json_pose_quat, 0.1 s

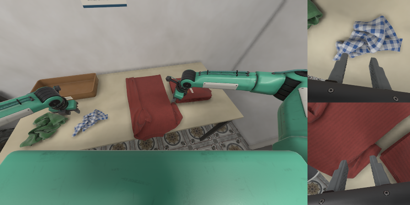R 557 -135 1004, 19 17 -97, 95 -28 14, 41. L 443 502 1001, 19 18 -97, 26 -96 -13, 40. Base. Head 0 55. Camera 126 2 1560, 57 0 -82, 0 -100 0
{"right": {"position": [0.557, -0.135, 1.004], "rotation": [0.012, -0.790, -0.599, -0.129], "gripper": 0.041}, "left": {"position": [0.443, 0.502, 1.001], "rotation": [0.080, -0.984, -0.123, -0.104], "gripper": 0.040}, "base": [0.000, 0.000, 0.000], "head": [0.001, 0.958]}

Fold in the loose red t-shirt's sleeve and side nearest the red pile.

{"left": {"rotation": [0.080, -0.984, -0.124, -0.105]}, "base": [0.007, -0.052, 0.128]}
